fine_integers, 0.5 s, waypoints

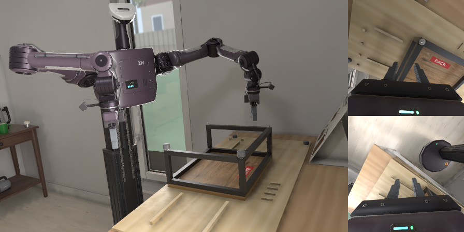R 411 -312 274, 0 0 -100, -85 52 0, 34. L 499 424 220, 0 0 -100, 61 -79 0, 46. Base. Camera 1308 -802 564, -74 64 -21, 67 74 -9
41117,-31155,27417,-15351,27402,-17,3372,49887,42376,22043,-29725,-10090,35,4560,0,0,0

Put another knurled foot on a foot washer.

41025,-31068,27477,-15346,27401,-15,3372,49803,42462,22047,-29720,-10090,25,4559,-3264,1591,2429
